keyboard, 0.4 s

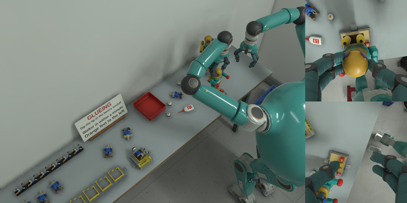R 465 1235 1197, 1 100 1, 87 -1 -49, 58, tips 0 -38 146, 12 37 146, -12 37 147. L 318 1254 1150, 0 100 0, 88 0 48, 34, tips 0 25 145, 12 -26 146, -12 -25 146. Base. Camera 1475, -3 80 60, 100 3 0

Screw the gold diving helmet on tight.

L> d1 s1 e48 x15
